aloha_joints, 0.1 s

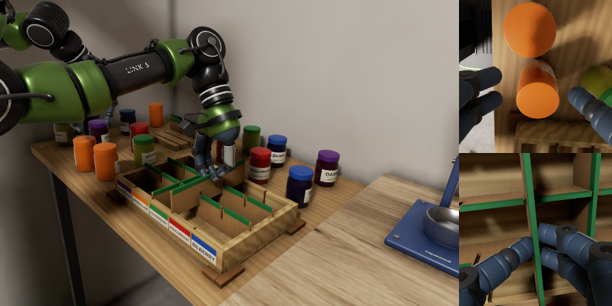R joints 3 -14 117 -33 -99 -100, 366 -279 101, -1 12 -99, -1 99 12, 0, tips 0 -8 144, 12 7 146, -12 7 145. L joints -50 -28 132 -31 -78 -130, 278 70 141, 0 1 -100, 100 1 0, 56, tips 0 37 145, 12 -36 146, -12 -36 147. Torso joints 785. Base. Camera -23 -689 380, 67 63 -38, 70 -71 5
[-0.880, -0.491, 2.303, -0.542, -1.361, -2.262, 0.45, 0.000, 0.037, 0.145, 0.012, -0.036, 0.146, -0.012, -0.036, 0.147, 0.055, -0.251, 2.040, -0.580, -1.721, -1.747, 0.00, 0.000, -0.008, 0.144, 0.012, 0.007, 0.146, -0.012, 0.007, 0.145, 0.785, 0.000, 0.000, 0.000]

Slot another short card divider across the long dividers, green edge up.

[-0.880, -0.491, 2.303, -0.542, -1.361, -2.262, 0.45, 0.000, 0.037, 0.145, 0.012, -0.037, 0.146, -0.012, -0.037, 0.147, 0.052, -0.239, 2.026, -0.582, -1.733, -1.761, 0.00, 0.000, 0.016, 0.130, 0.012, -0.015, 0.134, -0.012, -0.013, 0.135, 0.785, 0.000, 0.000, 0.000]
